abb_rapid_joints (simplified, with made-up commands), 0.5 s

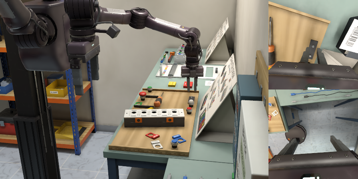R joints 3 138 -7 102 -74 46 104, 380 -482 403, 0 0 -100, 0 -100 0, 110. L joints 81 37 -103 43 -71 8 19, 597 393 67, 1 0 -100, 98 19 1, 23. Torso joints 832. Base. Camera 725 -1306 711, -24 91 -35, 97 24 -4
T_ROB_R: MoveAbsJ [2.9,137.8,-7.4,101.8,-74.3,45.8,104.0], v10, fine, tool0;
T_ROB_R: g_MoveTo 110.0;
T_ROB_L: MoveAbsJ [80.5,37.3,-102.5,43.4,-71.2,7.9,19.3], v10, fine, tool0;
T_ROB_L: g_MoveTo 23.4;
Set_torso [832.4];
Set_base [0.0,0.0,0.0];

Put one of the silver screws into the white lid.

T_ROB_R: MoveAbsJ [2.8,137.8,-7.3,101.7,-74.3,45.8,104.0], v10, fine, tool0;
T_ROB_L: MoveAbsJ [79.9,36.6,-102.8,42.1,-70.5,8.1,18.7], v20, fine, tool0;
